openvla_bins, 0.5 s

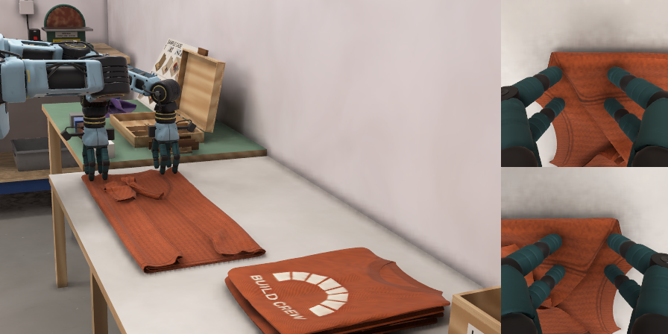R -434 15 1944, -3 96 28, -38 -27 88, 43, tips 19 -29 131, 19 30 131, -19 30 131, -19 -29 131. L -248 -2 2021, -3 96 28, 39 27 -88, 43, tips 19 30 131, 19 -29 131, -19 -29 131, -19 30 131. Base. Camera 599, 3 -96 -28

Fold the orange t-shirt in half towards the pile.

128 136 130 128 128 128 99 128 128 128 128 128 128 128 128 128 128 128 128 127 137 130 128 128 128 98 128 128 128 128 128 128 128 128 128 128 128 128 128 128 128
